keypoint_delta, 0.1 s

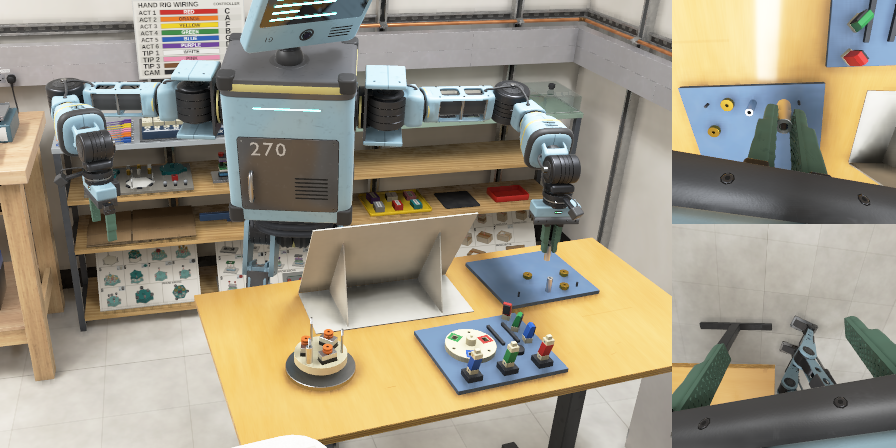R -548 849 1652, -1 100 0, -55 -1 84, 110. L 549 885 1656, 1 100 -1, -100 0 -6, 13. Base. Camera 1074, 1 45 89, 100 -2 0

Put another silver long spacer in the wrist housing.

R500500500 L448485466506501501494501500 B500500500
